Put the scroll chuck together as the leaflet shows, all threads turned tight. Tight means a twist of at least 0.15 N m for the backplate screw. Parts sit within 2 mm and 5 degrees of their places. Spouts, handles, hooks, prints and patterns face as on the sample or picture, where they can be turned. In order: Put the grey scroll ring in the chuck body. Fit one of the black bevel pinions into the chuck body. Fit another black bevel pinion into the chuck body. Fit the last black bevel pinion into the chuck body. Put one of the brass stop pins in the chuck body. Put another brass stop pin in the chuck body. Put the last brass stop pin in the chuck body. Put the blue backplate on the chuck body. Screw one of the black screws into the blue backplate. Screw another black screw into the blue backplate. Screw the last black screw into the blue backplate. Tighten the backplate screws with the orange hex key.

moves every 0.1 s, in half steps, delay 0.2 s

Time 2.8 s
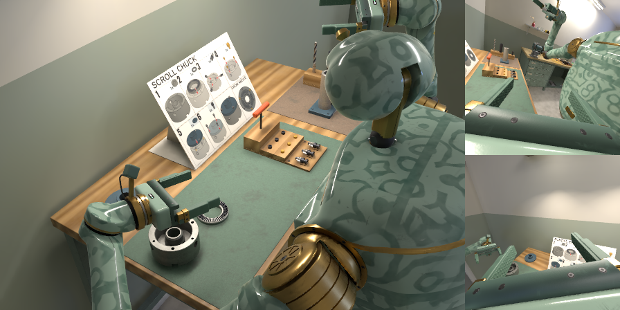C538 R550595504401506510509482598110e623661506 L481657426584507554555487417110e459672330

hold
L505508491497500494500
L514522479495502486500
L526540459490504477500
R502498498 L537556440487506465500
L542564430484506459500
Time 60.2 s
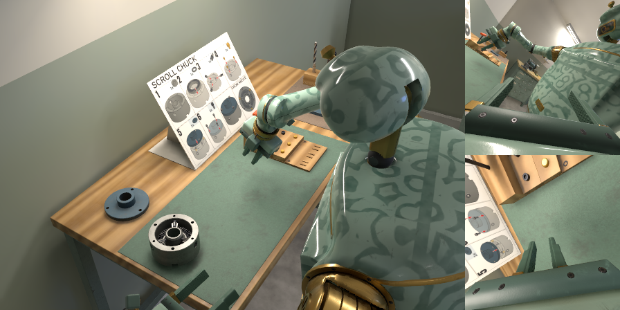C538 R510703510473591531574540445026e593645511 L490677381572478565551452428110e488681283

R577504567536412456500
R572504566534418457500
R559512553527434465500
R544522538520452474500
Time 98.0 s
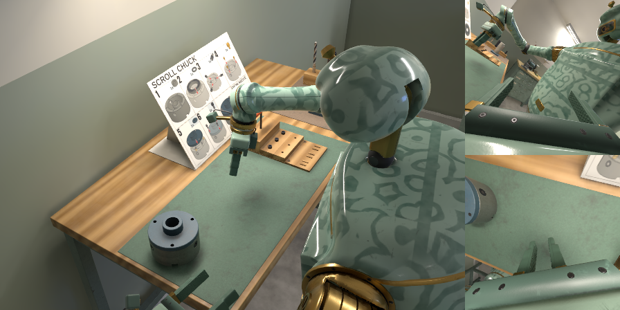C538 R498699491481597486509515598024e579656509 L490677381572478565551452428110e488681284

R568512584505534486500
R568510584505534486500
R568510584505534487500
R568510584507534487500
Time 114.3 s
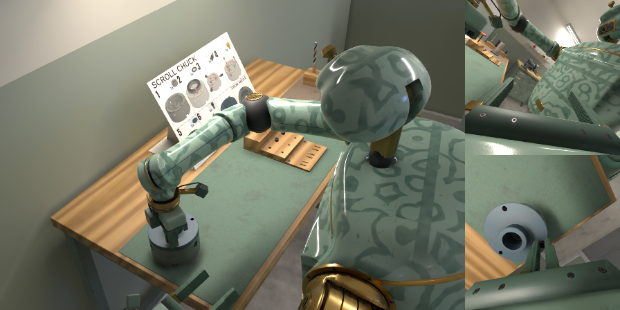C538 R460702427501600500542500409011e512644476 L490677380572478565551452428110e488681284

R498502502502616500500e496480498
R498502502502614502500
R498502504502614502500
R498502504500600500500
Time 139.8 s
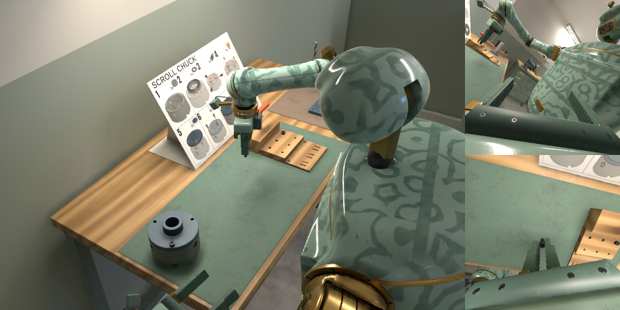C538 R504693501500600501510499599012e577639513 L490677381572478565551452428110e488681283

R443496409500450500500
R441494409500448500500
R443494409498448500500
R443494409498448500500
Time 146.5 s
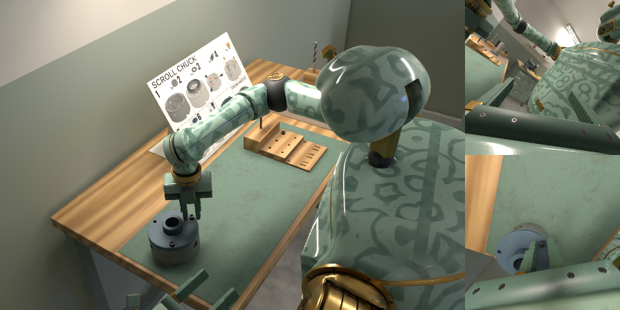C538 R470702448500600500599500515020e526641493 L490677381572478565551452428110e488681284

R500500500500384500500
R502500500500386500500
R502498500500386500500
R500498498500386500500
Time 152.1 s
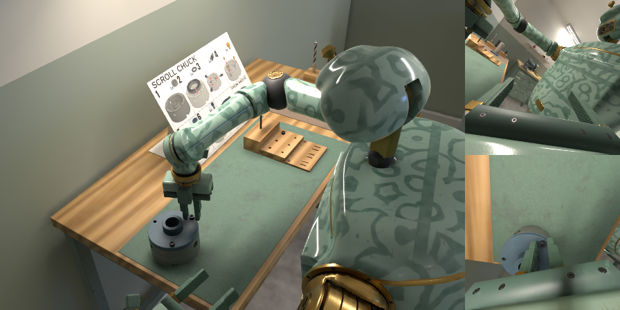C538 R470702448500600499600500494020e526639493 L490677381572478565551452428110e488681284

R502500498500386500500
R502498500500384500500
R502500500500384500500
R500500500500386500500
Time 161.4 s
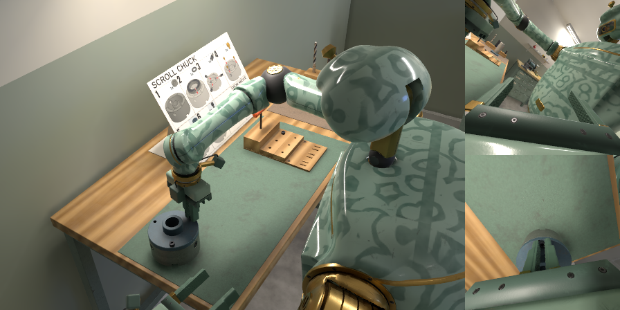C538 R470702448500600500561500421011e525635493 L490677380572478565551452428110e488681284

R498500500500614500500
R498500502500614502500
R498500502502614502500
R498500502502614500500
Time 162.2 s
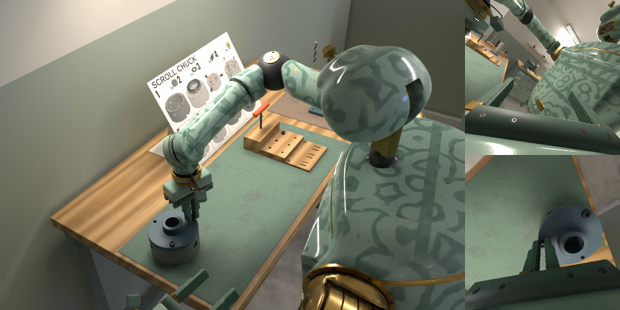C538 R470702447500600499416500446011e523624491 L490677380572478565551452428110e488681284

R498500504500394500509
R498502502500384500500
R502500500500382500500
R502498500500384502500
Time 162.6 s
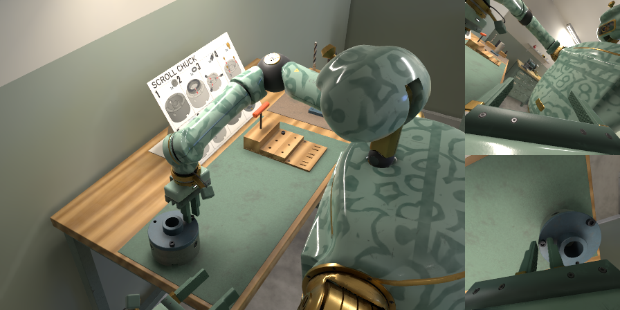C538 R470702448500600499445500416020e523626492 L490677381572478565551452428110e488681284

R500498500500386502500
R500500498500386500500
R500500498500386498500
R502500500500386500500
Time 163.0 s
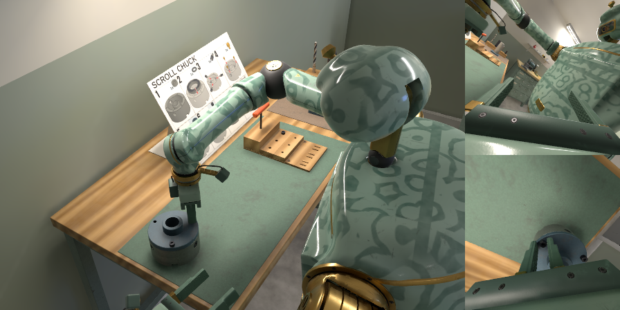C538 R470702448500600499526500403020e525632493 L490677381572478565551452428110e488680284

R502500500500386500500
R502500500500386500500
R500498500500384500500
R500500500500384500500
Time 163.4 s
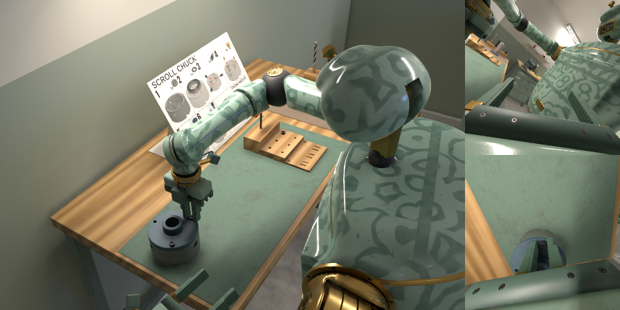C538 R470702448500600500589500454020e525637493 L490677381572478565551452428110e488680284

R500500500500386500500
R500500498500386500500
R502500498500386500500
R502498500500384500500
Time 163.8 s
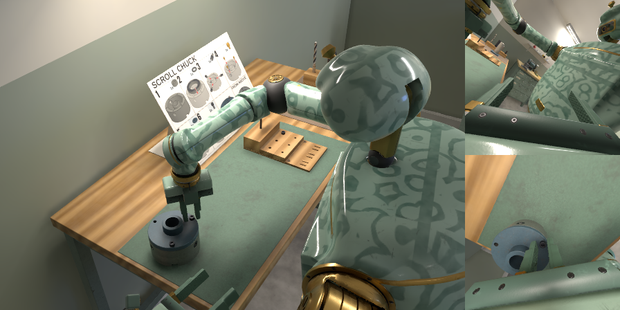C538 R470702448500600500594500535020e526642493 L490677381572478565551452428110e488681284

R500498500500384500500
R500500500500386500500
R500500500500386500500
R502500500500386500500e503530494
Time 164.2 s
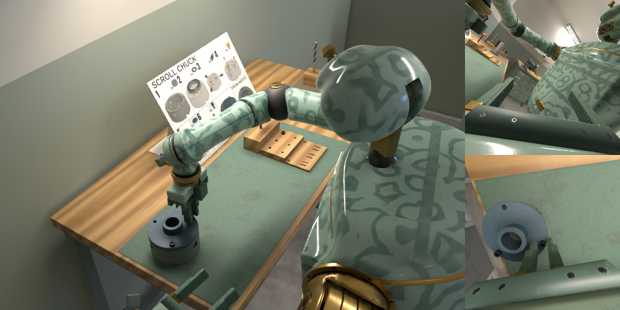C538 R470702448500600500536500593020e527646492 L490677381572478565551452428110e488680284

R500498498498386500500
R500500498498386500500
R500500500500386500500
R502500500502394500500
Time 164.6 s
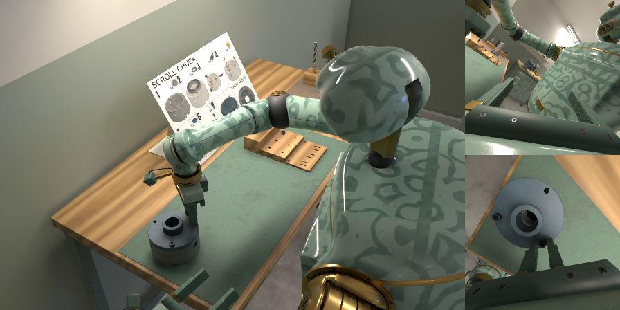C538 R470702448500600500455500589020e528652491 L490677381572478565551452428110e488681284

R502498500500432500500
R500500500500474500500
hold
R502500500500500500500
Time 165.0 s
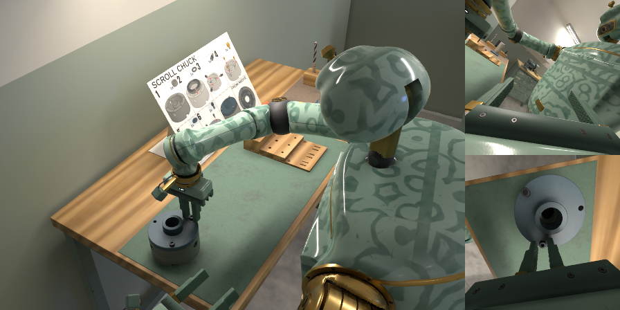C538 R470702448500600500412500548020e528656490 L490677381572478565551452428110e488681284

R502498500500508500480
R502498500500546500500
R500498500500590500500
R500500500500612500500
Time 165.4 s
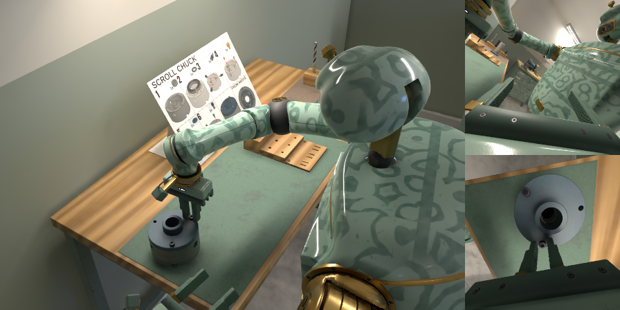C538 R470702448500600500414500552012e528656490 L490677381572478565551452428110e488681284

R500500500500614500500
R500500500500614500500
R500500500502614500500
R500500500502614500500
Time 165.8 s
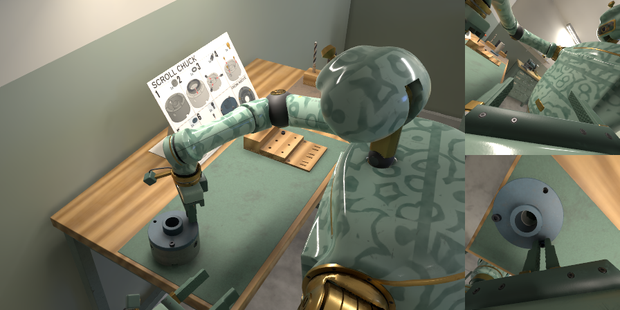C538 R470702448500600500476500597011e528651491 L490677381572478565551452428110e488681284

R500500500500614500500
R500500500500616500500
R502500500500616500500e498484502
R500500500502616500500
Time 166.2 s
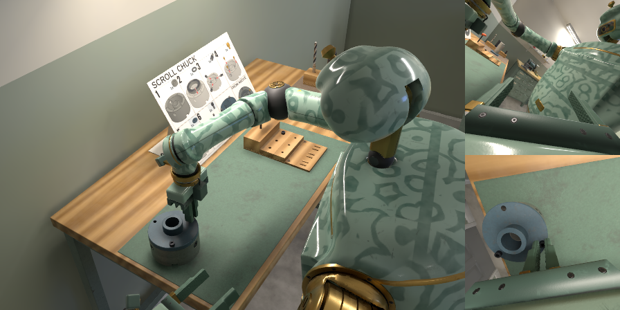C538 R470702448500600500556500583011e527646492 L490677381572478565551452428110e488681284

R500500500502614500500
R500500500500614500500
R500500500500614500500
R500500500500614500500
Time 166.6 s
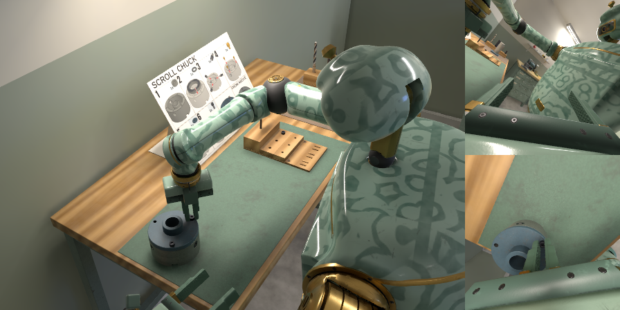C538 R470702448500600500599500513011e526642493 L490677381572478565551452428110e488681284

R500500500502614500500
R500500500502614500500
R500500500500616500500
R500500500500616502500
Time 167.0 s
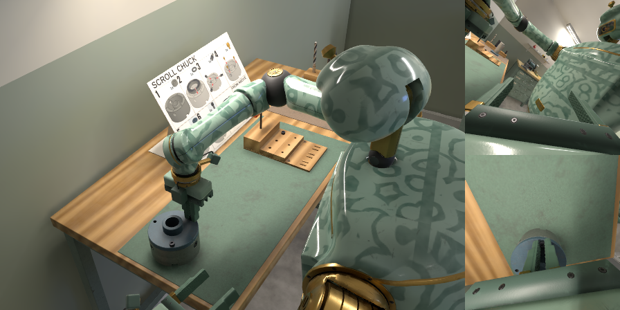C538 R470702448500600500577500436011e525637493 L490677381572478565551452428110e488681284

R500500500502614502500
R500502502500614500500
R500502502500614500500
R498502502500614500500
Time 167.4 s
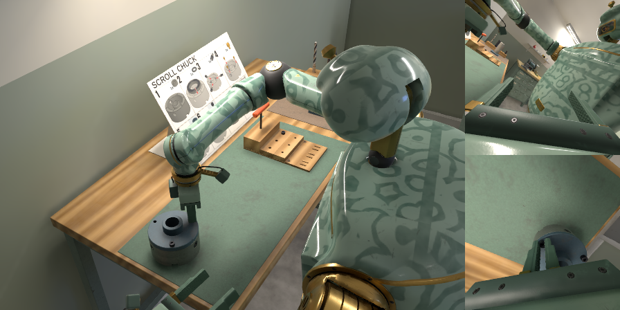C538 R470702447500600500504500400011e525632493 L490677380572478565551452428110e488681284

R498502502502614500500
R500502502502616500500
R500502502502610500500
R500502502500570500500
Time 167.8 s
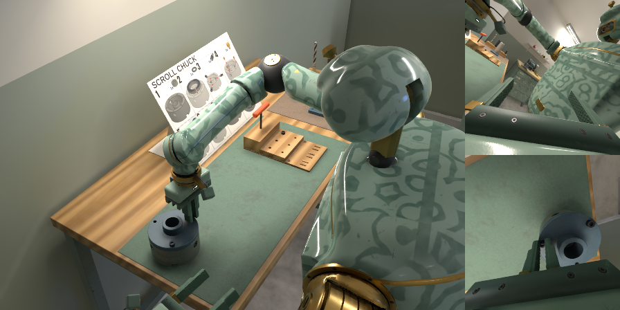C538 R470702447500600500429500430012e523627492 L490677380572478565551452428110e488681284

R500502502500526500500
hold
hold
hold
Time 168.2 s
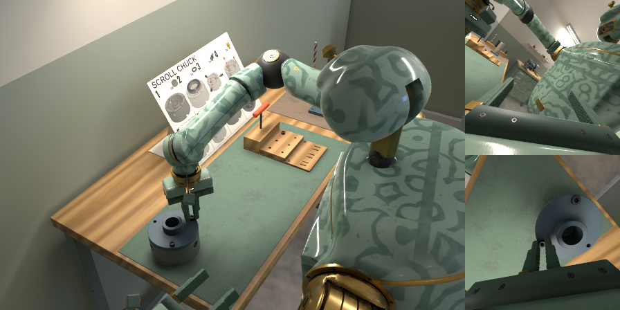C538 R470702447500600500406500465012e523623491 L490677380572478565551452428110e488681284

R500502502500500500510
hold
hold
R502498498
R502486498
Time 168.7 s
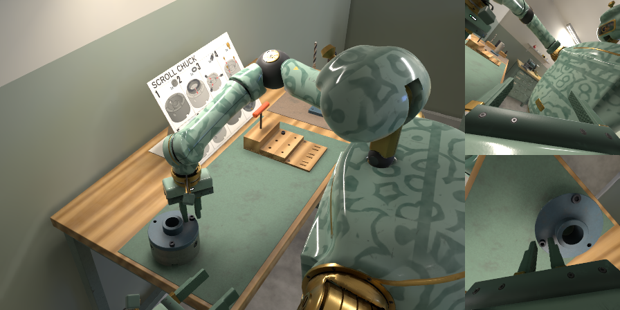C538 R470703448500600500406500465022e523623491 L490677381572478565551452428110e488681284

R500464500
R507454507500490500503
R518458522500476500500
R532476545500454500500
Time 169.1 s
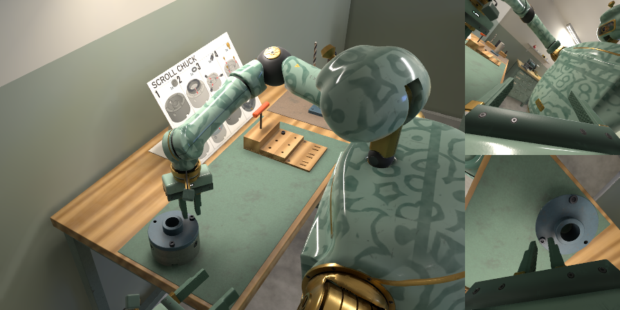C538 R470698448500600500407500464022e523621491 L490677381572478565551452428110e488681284

R548494566500432500500
R560508581500416500503
R564510586500410498500
R566510588500408498500
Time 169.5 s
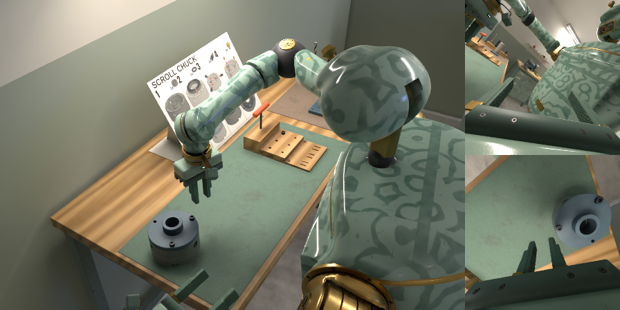C538 R478694459499600500427499432025e532620499 L490677381572478565551452428110e488681284

R566510588500406500500
R566510588500406500500
R566510588500406498500
R566510588500406498500
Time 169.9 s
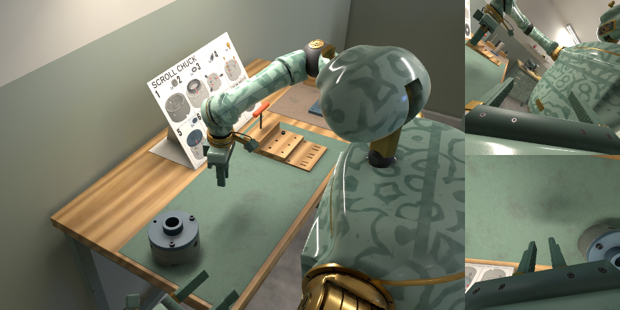C538 R491696477499600499485499401025e552627510 L490677381572478566551452428110e488681284

R564510588500406500500
R564510588500406500500
R564510588502406500500
R564510588502406500500
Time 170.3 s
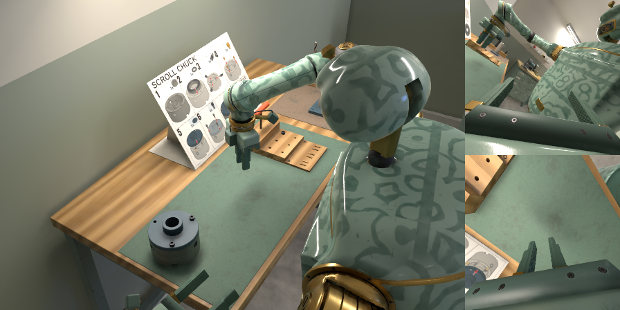C538 R505699497500600499551499414025e572631514 L490677381572478566551452428110e488681284

R567510590500406500500
R564510588500406500500
R564510588500406500500
R565510590500406500500
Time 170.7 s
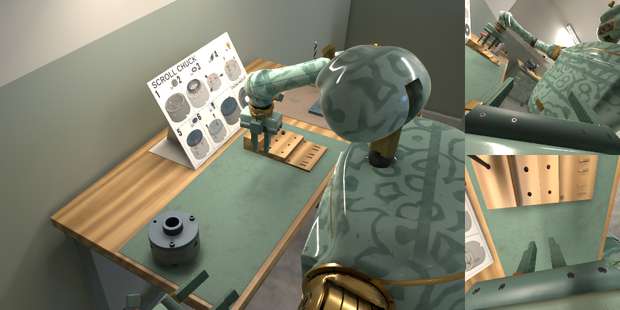C538 R518701516500600499594500465025e588632513 L490677381572478565551452428110e488681284

R564510588500406500500
R564510588502406500500
R564510586502410500500
R555514575500420500500
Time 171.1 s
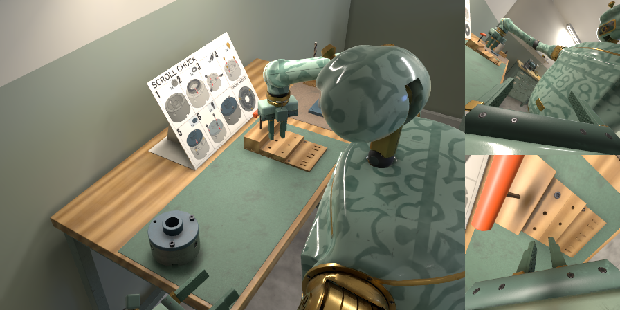C538 R532703535500600499595500532025e597631512 L490677381572478566551452428110e488681284

R544522558500438500500
R525526536500460500500
R511524515502482500500
R502516502
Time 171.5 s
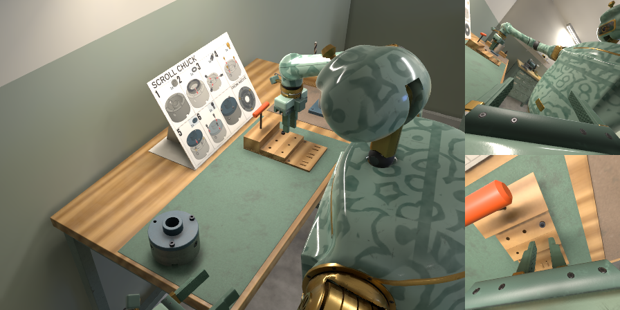C538 R542707550501600500567500574025e600631511 L490677381572478566551452428110e488681284

hold
R500500500500500500500
hold
hold
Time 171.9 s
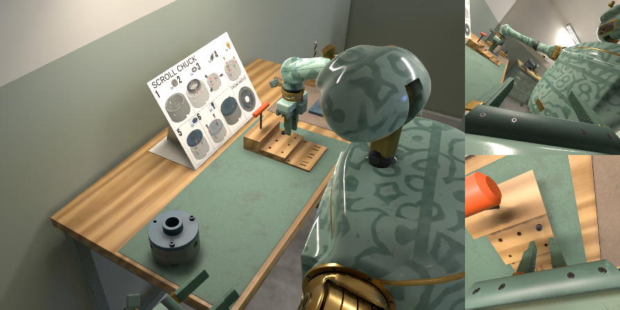C538 R543710550501600500564499577025e599632511 L490677381572478565551452428110e488681284

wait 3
R492506505
R485512509500500502500
R481514512
R483512514
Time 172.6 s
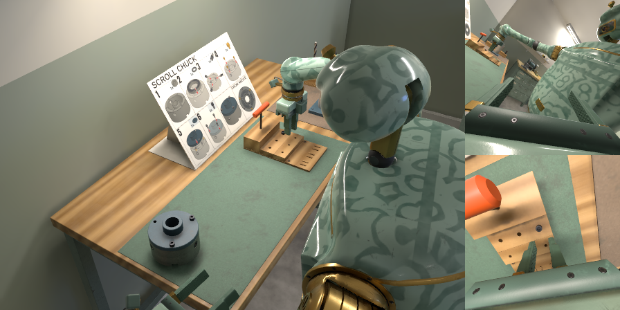C538 R543710551501600500564500577025e598632511 L490677381572478565551452428110e488681284

R483512514
R485512511
R491508507e484498503
hold
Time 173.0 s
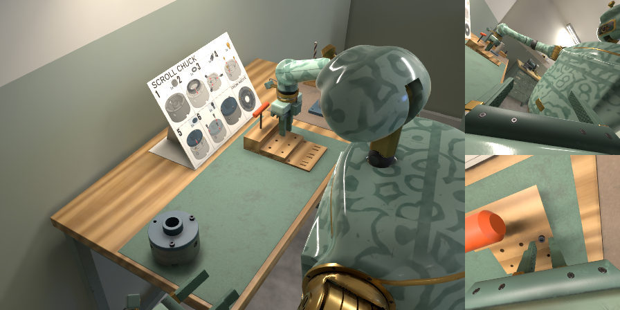C538 R539713554500600500563500577025e593634512 L490677381572478565551452428110e488681284

hold
hold
R500500500500498500475
hold
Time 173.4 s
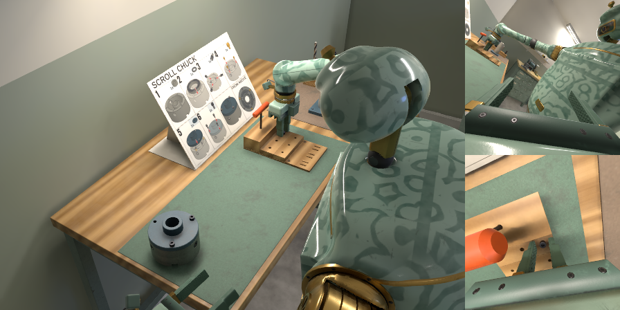C538 R537715555500600500563500577025e591634513 L490677381572478565551452428110e488681283

hold
hold
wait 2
R500482500
R500464500
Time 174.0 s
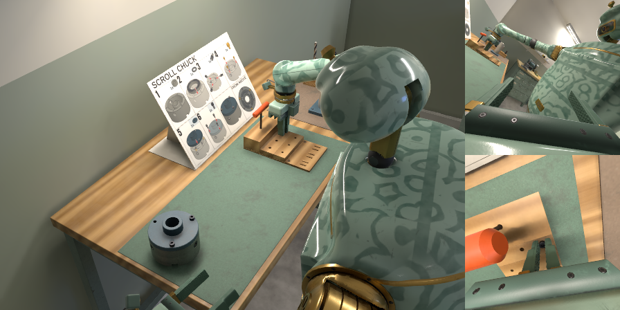C538 R537715555500600500563500578012e591634513 L490677381572478565551452428110e488681283

R500448500
R500440496
R486430481
R466430461
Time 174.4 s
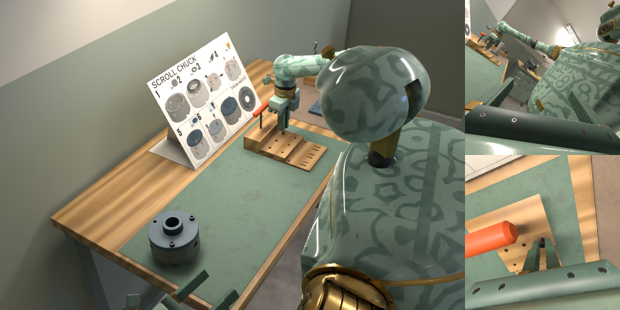C538 R537708555500600500563500578012e593633512 L490677381572478565551452428110e488681283

R448454441500498500500
R437480424500494500500
R430494416498484500500
R430496416498476500500
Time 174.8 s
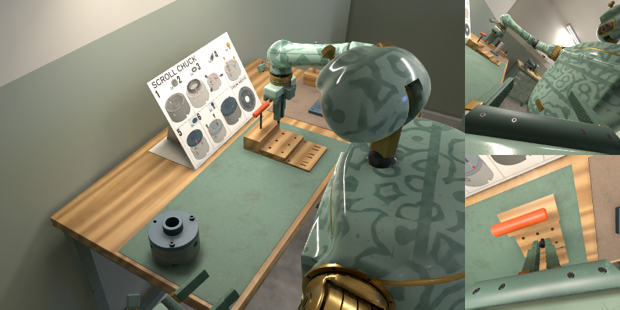C538 R531696547499600501562500578012e594631512 L490677381572478565551452428110e488681284

R428496416498470500500
R428496414500466500500e446494507
R430496414500466500500e444498503
R430494416498466500500e440500502
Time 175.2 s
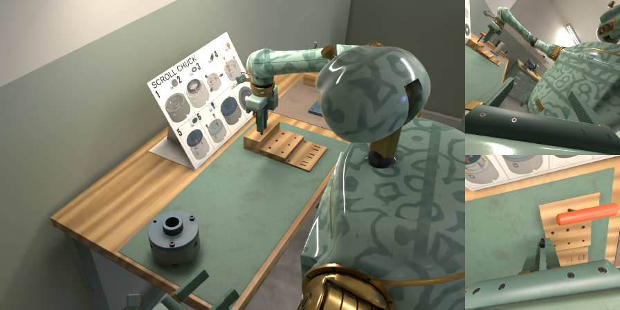C538 R516694530500600500549500587012e587631513 L490677381572478565551452428110e488681284

R432496416498466500500
R430496416500466502500
R428494416500466502500
R430496416498466500500
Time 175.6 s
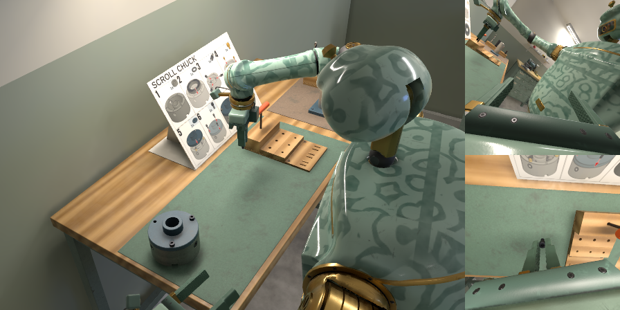C538 R502694512500600500526500597012e573631514 L490677381572478565551452428110e488681284

R430496418498466500500
R430496418500466500500e413498476
R430494416500466502500e417496472
R428494416500466502500
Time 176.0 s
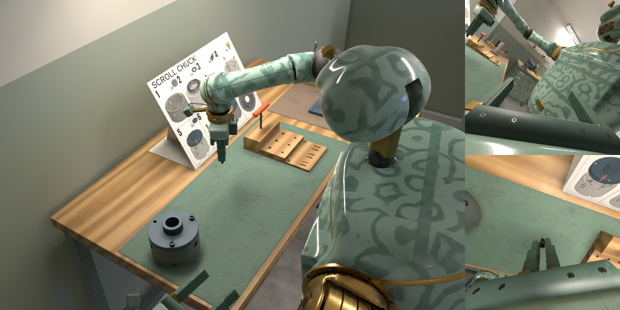C538 R487693494500600500501500600012e557632511 L490677381572478565551452428110e488681284

R430494416500466500500
R430496416500466500500
R430496416500464502500
R430496416498466502500
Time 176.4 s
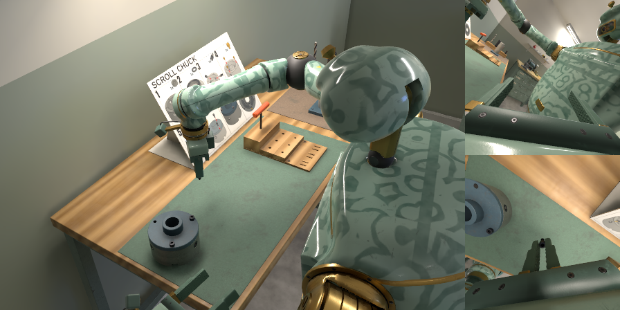C538 R472692476500600500476500597012e539632503 L490677381572478565551452428110e488681284

R430494416498466502500
R430496420500466502500
R439508429500470502500
R453520444500478502500e454512440
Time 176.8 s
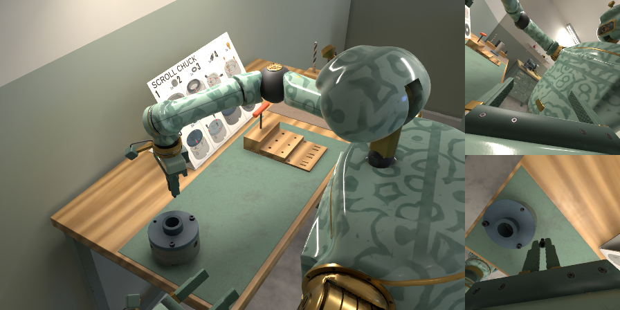C538 R457691458500600499453501588012e522634490 L490677381572478565551452428110e488681284

R473524468500488502500
R491520491
R500512502
R502504502500500500500
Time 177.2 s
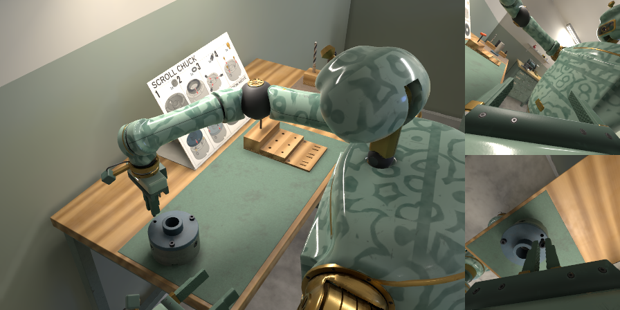C538 R447695446500600499438500579012e512636477 L490677380572478565550452428110e488681284

hold
hold
hold
hold
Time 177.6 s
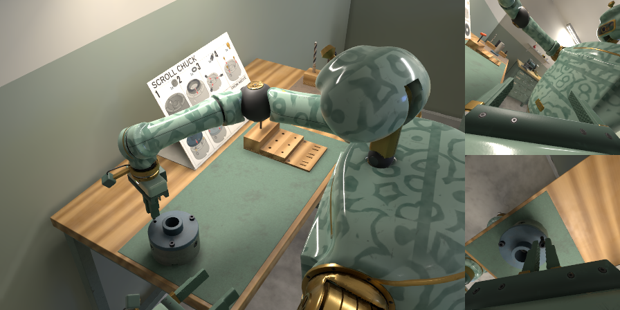C538 R447696446500600499438500579012e512637477 L490677381572478565551452428110e488681284

hold
R502506500
R502512500
R502516500
R502514498
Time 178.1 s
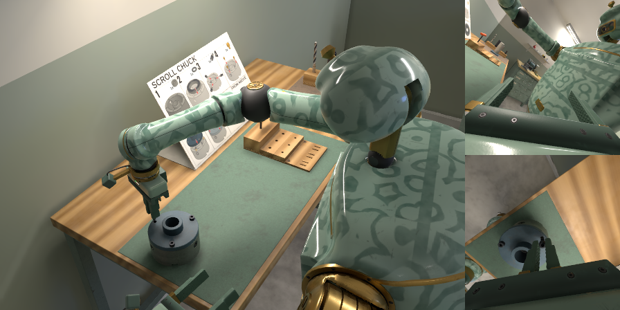C538 R447697446500600499438500579012e512637477 L490677380572478565551452428110e488681284

R500514498
R500514500500506500500
R502510500500546500500
R502504500500588500500
